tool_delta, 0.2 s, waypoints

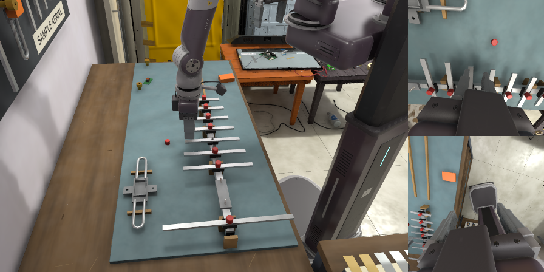R 247 407 1188, 0 100 0, 85 0 53, 94. L -31 575 739, 1 100 0, 2 0 100, 30. Base. Camera 667, 1 63 78, 100 -2 0

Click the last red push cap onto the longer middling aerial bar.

R500500500 L540518509499500530500 B500500500
